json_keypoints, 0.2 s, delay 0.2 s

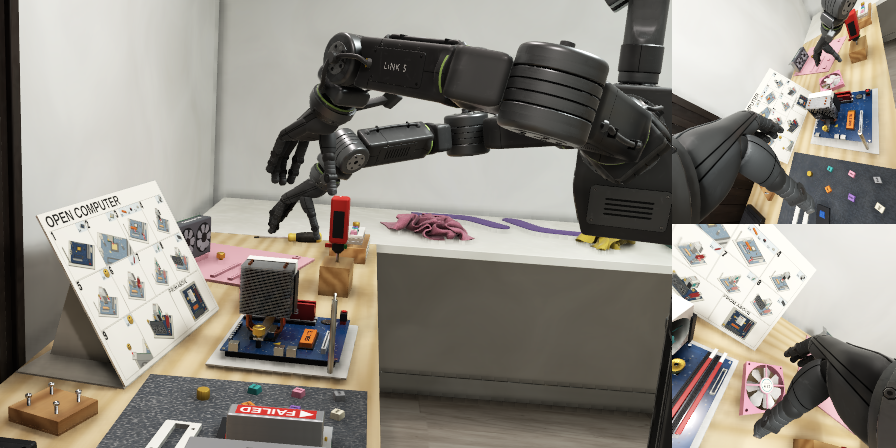R 658 -92 185, 1 1 -100, 100 -6 1, 81, tips 12 -11 103, 18 89 104, 4 90 105, -10 90 102, -24 88 86. L 492 297 351, 0 -1 -100, -87 50 -1, 81, tips 13 10 103, 18 -89 104, 3 -90 105, -11 -90 102, -24 -88 86. Base. Camera 129 1311 513, 29 -93 -20, -95 -31 6
{"right": {"points": [657.0, -93.6, 304.6, 607.7, -89.1, 184.3, 708.1, -94.8, 184.9], "thumb": [12.3, -11.0, 102.9], "index": [17.9, 89.0, 104.3], "middle": [3.5, 89.6, 105.0], "ring": [-10.5, 90.2, 102.0], "little": [-23.8, 87.7, 85.9]}, "left": {"points": [491.3, 297.7, 471.1, 448.2, 322.2, 350.8, 535.3, 271.9, 351.4], "thumb": [12.7, 10.4, 103.3], "index": [17.7, -89.1, 104.2], "middle": [3.3, -89.5, 105.2], "ring": [-10.5, -90.1, 102.1], "little": [-23.7, -87.9, 85.7]}, "base": [0.0, 0.0, 0.000]}

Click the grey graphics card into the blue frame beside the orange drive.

{"right": {"points": [659.2, -95.8, 302.9, 609.6, -91.1, 182.7, 710.0, -96.9, 183.2], "thumb": [12.3, -11.2, 102.9], "index": [17.9, 88.7, 104.0], "middle": [3.5, 89.4, 104.5], "ring": [-10.5, 90.1, 102.0], "little": [-23.7, 88.2, 85.9]}, "left": {"points": [493.8, 295.3, 470.6, 450.5, 320.0, 350.4, 537.6, 269.6, 350.8]}, "base": [38.1, -43.4, 0.037]}
